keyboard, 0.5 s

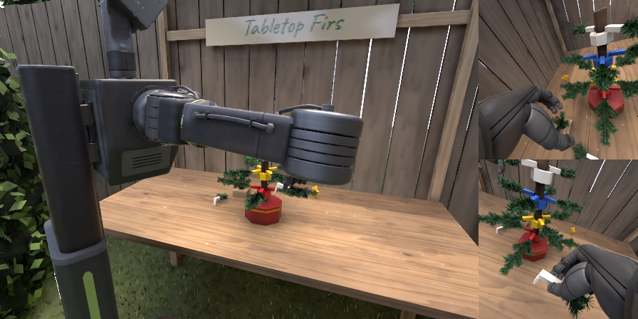R 142 303 729, -38 92 8, 47 12 87, 7, tips 12 28 105, 20 47 106, 5 48 105, -8 37 47, -18 35 43. L -86 245 1108, 9 96 -28, -93 -2 -37, 45, tips 13 -10 105, 20 -68 105, 5 -68 105, -8 -34 55, -18 -33 50. Base. Camera 541, 0 29 96, 100 0 0

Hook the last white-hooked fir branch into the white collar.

R> d4 r84 w66 k13 e15 l2 x7 thumb -1 -1 0 L> a4 f65 w5 k2 e13
